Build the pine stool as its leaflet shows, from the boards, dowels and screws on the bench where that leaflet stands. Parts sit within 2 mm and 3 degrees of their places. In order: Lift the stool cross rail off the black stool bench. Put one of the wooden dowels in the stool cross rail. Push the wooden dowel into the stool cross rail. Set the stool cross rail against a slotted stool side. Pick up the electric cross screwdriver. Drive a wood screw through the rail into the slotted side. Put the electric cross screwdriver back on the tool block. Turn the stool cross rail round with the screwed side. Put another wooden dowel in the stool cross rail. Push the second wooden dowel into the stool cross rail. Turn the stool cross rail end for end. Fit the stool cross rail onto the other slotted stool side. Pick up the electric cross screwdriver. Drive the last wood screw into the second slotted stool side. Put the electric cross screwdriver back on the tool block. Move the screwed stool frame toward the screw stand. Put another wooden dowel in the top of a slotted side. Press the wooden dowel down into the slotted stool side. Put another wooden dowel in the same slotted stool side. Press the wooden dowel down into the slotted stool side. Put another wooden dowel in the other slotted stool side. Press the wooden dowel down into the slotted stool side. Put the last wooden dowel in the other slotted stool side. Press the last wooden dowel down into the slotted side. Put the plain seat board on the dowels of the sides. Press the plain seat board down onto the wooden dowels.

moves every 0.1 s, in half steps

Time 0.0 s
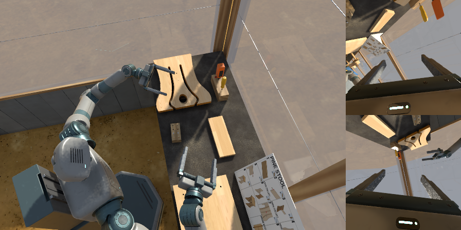C560 R516740336519530594411465529128e519774210 L481770454593508465535468588128e347805455

R499498498 L499498498
R499496498 L499496498
R499490498e501494502 L499490498e503494501
R497482499e501486502 L497482499e503486501
R497474499e501476502 L497472499e502476499
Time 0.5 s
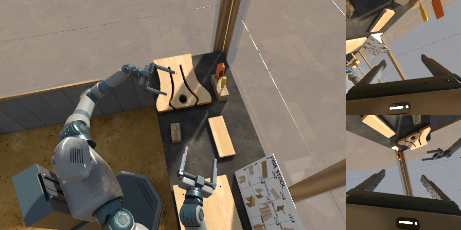C560 R517738336519530594411465529128e519773210 L482769454593508465535468588128e347804455

R497464499e500468500 L497464499e502466499
R499456498e498458501 L499456498e502456499
R499446498e501450502 L499446498e503448501
R498438497e503444505 L499438498e504442502
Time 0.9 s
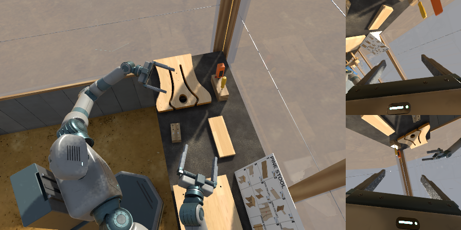C560 R517732336519530594411465529128e519767210 L482763454593508465535468588128e347798455

R496430498e508438509 L497428499e505438504
R497432499e504440507 L497432499e504440502
R497436499e503442505 L497436499e504440502
R499440498e501444502 L499440498e503444501
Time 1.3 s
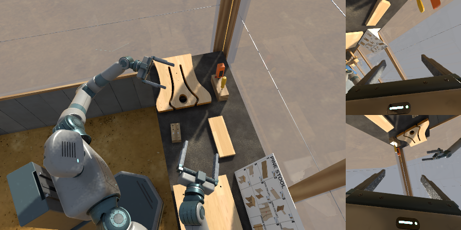C560 R516723336519530594411465529128e520757211 L481753455594508465535468588128e347788456

R499442498e501446502 L499442498e503446501
R499444498e501448502 L499444498e504448500
R497444499e501448502 L497444499e503448501
R497446499e501450502 L497444499e503448501
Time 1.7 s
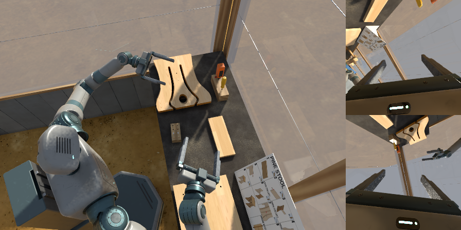C560 R517712336519530594411465529128e520748211 L482743454593508465535468588128e347779456

R496446498e501450502 L497446499e503448501
R498448497e501452502 L499446498e504450500
R498446497e501452502 L498446497e504450500
R499446498e501450502 L498446497e504450500
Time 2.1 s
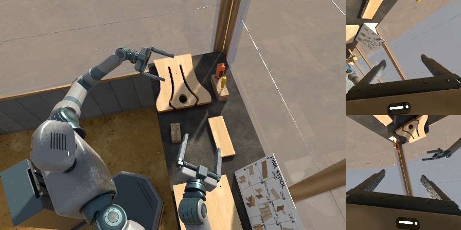C560 R517704336519530594411465529128e520740211 L482735455593508465535468588128e347770456

R497446499e501450502 L499446498e502448499
R497446499e499448503 L497446499e502448499
R497446499e498448501 L497446499e503446498
R499442498e501446502 L497442499e503444498
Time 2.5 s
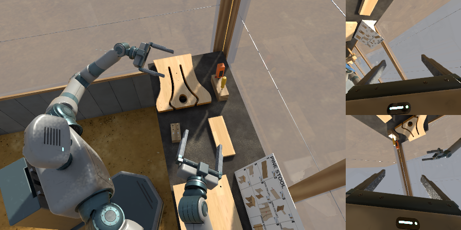C560 R517696336519530594411465529128e520731211 L481726455593508465535468588128e347762456

R499438498e501444502 L499438498e504442500
R498436497e502442503 L499436498e504440502
R496440498e502444503 L499440498e504442502
R496444498e501448502 L496444498e503446501
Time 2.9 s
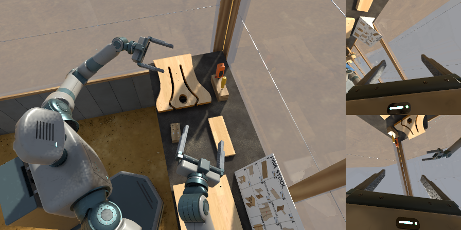C560 R517686336519530594411465529128e520722211 L482717455593508465535468588128e347752456

R497448499e500450500 L496446498e503448498
R499446498e500448500 L496444498e503448498
R499442498e501446502 L499442498e504446500
R499442498e501446502 L499442498e504444500
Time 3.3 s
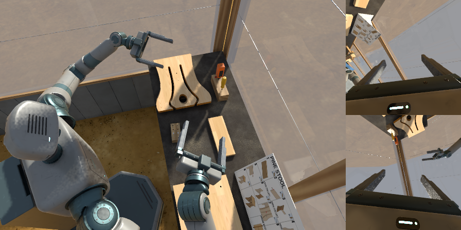C560 R517677336519530594411465529128e520713211 L481708454593508465535468588128e347744455

R497440499e502444503 L499440498e504442500
R497440499e501444502 L497440499e504442500
R496440498e501444502 L497440499e504442500
R498440497e501444502 L497440499e503442501
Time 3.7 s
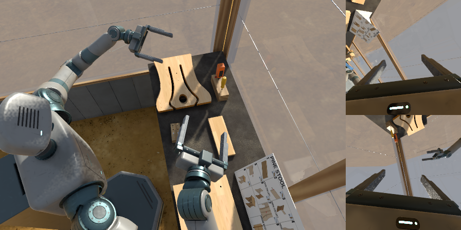C560 R517668336519530594411465529128e520703211 L482699455593508465535468588128e347734455

R498440497e501446502 L498440497e503444501
R499442498e501446502 L498442497e504444500
R497444499e501446502 L499442498e504446500
R497448499e498450501 L497446499e503448498
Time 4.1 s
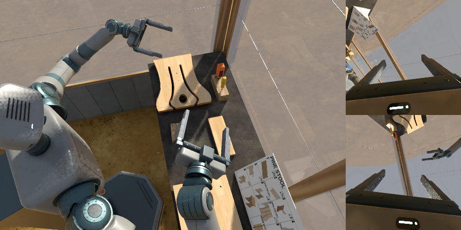C560 R517659336519530594411465529128e520694211 L482689454593508465535468588128e347725455

R496454498e495454496 L497454499e502452496
R498462497e496462498 L496462498e502460496
R498472497e497474499 L498472497e503472498
R499482498e501486502 L499482498e504484500
